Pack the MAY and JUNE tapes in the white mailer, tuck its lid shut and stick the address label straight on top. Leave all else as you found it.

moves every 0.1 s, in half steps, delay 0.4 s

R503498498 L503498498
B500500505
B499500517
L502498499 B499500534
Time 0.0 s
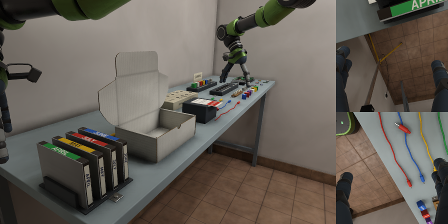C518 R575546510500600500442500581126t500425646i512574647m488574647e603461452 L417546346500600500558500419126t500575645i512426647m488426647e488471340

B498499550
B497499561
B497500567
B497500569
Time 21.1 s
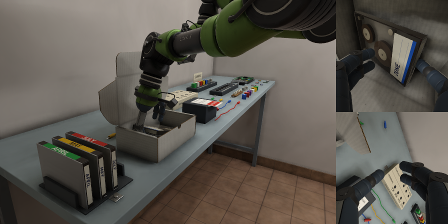C518 R506515467440569539462432562024t500479646i512520647m488520647e601489409 L483565414502589545450540423069t500549644i512463647m488463647e537485333

L502522499t500497501m500496500
L502518499t500502501i500495500m500495500
L503510501499500503500t500502500
L502504499498500504500t500504500i500496500m500496500
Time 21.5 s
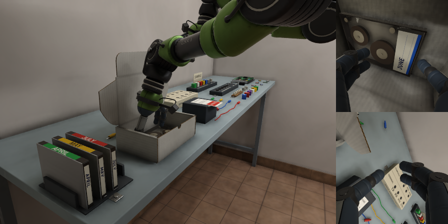C518 R506516467440569539462432562024t500479646i512520647m488520647e601489409 L482570414499592539449533421077t500550645i512456647m488456647e536483337

L503504498493500504500t500505500i500496500m500496500
L501504497492500505500t500506500i500496500m500496500
L500504496493500504500t500507500
L500504496495500503500t500507499
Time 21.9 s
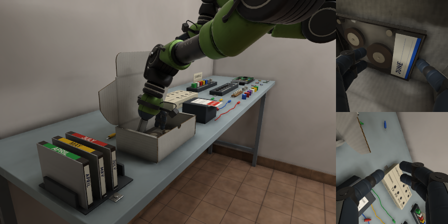C518 R506515467440569539462432562024t500479646i512520647m488520647e601489409 L482572414497593537448531420081t500549646i512451647m488451647e535482339

Lt500507499
hold
L501502494t500505499
hold
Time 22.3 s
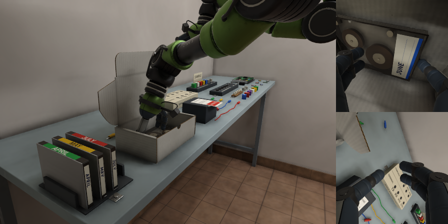C518 R506516467440569539462432562024t500479646i512520647m488520647e601489409 L482573414495594533447525419087t500552646i512448647m488447647e535481341

hold
L502480496t500502500
L502454496t500496501i500504500m500503500
L502424496500500500500t500494501i500503500
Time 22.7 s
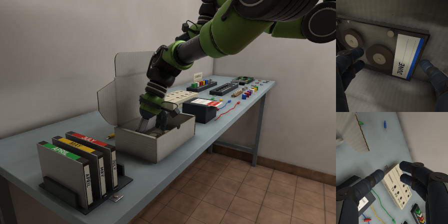C518 R506515467440569539462432562024t500479646i512520647m488520647e601489409 L482573414494594532447524419092t500556645i512447647m488447647e535481342

L503408493t500485501i500509500m500509500
L504402491t500495500i500505500m500504500
L499402484497500499500t500493500i500508500m500507500
L489410467492500498500t500496500
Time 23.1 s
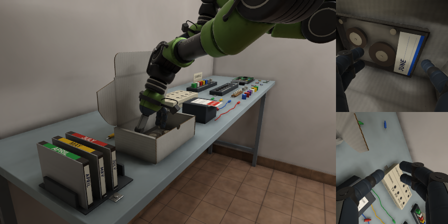C518 R506516467440570539462432562024t500479646i512520647m488520647e601489409 L482569414494594532447525419091t500556645i512449647m488448647e536482341

L476420447486502497500t500492500i500508500m500508500
L464432424481502496500t500498500i500502500m500502500
L450440406479502497500t500490498i500508499m500508499
L446448395476502496500t500494500i500506500m500506500
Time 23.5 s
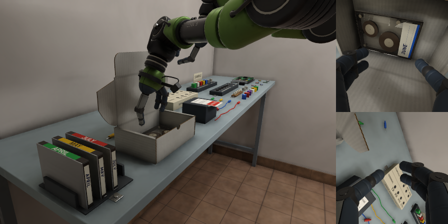C518 R506515467440569539462432562024t500479646i512520647m488520647e601489409 L482553412494595531447524418074t500546646i512456647m488455647e539484336

L440456389476502496500t500488500i500512500m500512500
L434468388476502496500t500490500i500511500m500512500
L428480389479502497500t500494499i500504499m500504499
L424494390483502499500t500498500i500502500m500502500
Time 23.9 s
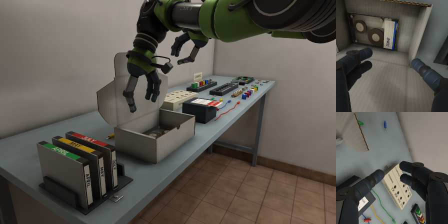C518 R506516467440569539462432562024t500479646i512520647m488520647e601489409 L476541400496598521447516417060t500539645i512462646m488461646e538485332

L420504392487502499500t500496500i500505500m500508500
L419512393487502499500t500492501i500510501m500511501
L422514398490502499500t500494499i500504499m500504499
L433514412490500499500t500484495i500512497m500510497
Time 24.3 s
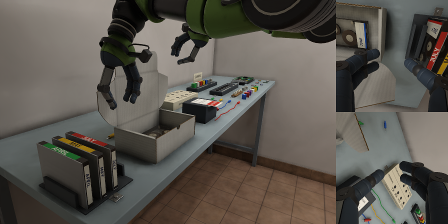C518 R506515467440569539462432562024t500479646i512520647m488520647e601489409 L465537381499600509446507416040t500529645i512472646m488471646e535486329

L450510432493500500500t500495500i500505500m500504500
L470506460t500493498i500506499m500507499
Lt500503503i500499502m500499502
Lt500496499i500503499m500503499
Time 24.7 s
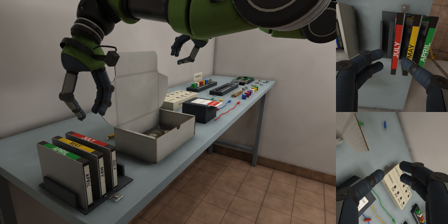C518 R506515467440569539462432562024t500479646i512520647m488520647e601489409 L451538364501600503445502417027t500522645i512478646m488479646e530485325

Lt500488496i500510497m500509497
L502498499t500502501i500499500m500500501
hold
L502510499i500494502
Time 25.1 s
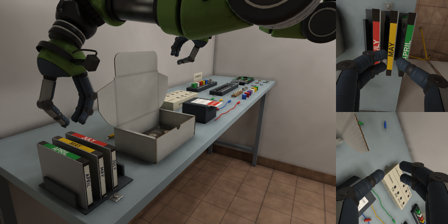C518 R505515467440569539462432562024t500479646i512520647m488520647e601489409 L446540357501600500445501417016t500516644i512483646m488483646e528485324

L503532501499502503500
L505552504i500499501
L505562504
L504556502
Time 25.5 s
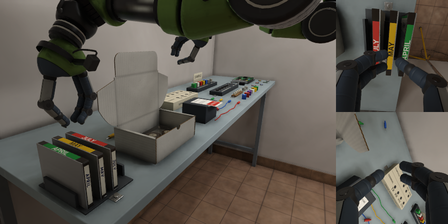C518 R506515467440569539462432562024t500479646i512520647m488520647e601489409 L446540357501600500445500417014t500516645i512485646m488485647e528485324

L503546501
L501536497
L501530497
L500522496t500495500i500505500m500506500
